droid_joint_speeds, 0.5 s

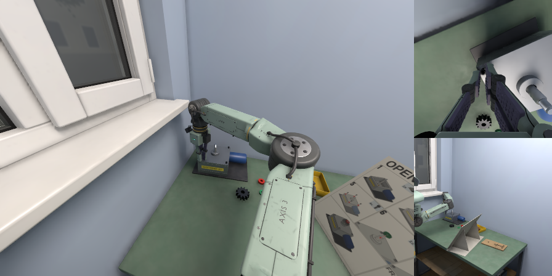R joints 20 109 -90 82 -71 93 -8, 754 218 104, 0 0 -100, 94 -35 0, 8. Torso joints 604. Base. Camera 242 27 537, 82 26 -51, 30 -95 0

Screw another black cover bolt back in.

[-0.02, 0.03, -0.03, 0.01, 0.03, -0.02, 2.25, 0.94, -0.002, 0.000, 0.000, 0.000]
